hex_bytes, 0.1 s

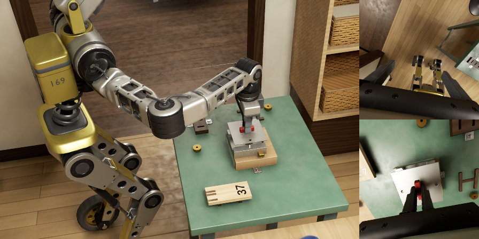R 134 945 1069, 0 100 0, -14 0 99, 11. L -169 737 1610, 0 100 0, 43 0 -90, 110. Camera 1873, -5 64 76, 100 7 0

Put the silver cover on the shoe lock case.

80580080B800800800FF6800800800800800800000
